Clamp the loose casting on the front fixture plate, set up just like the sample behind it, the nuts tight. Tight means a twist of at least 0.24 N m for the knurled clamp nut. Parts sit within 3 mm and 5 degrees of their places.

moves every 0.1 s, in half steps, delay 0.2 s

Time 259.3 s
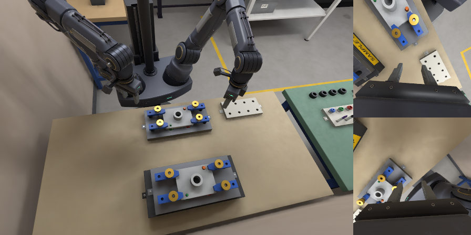C559 R457654363500600500413500549050e395580408 L563654364500600500546500589050e556580441

hold
hold
hold
hold
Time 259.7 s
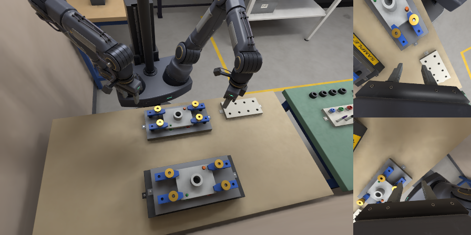C559 R457654363500600500413500549050e395580408 L563654364500600500546500589050e556580441

done
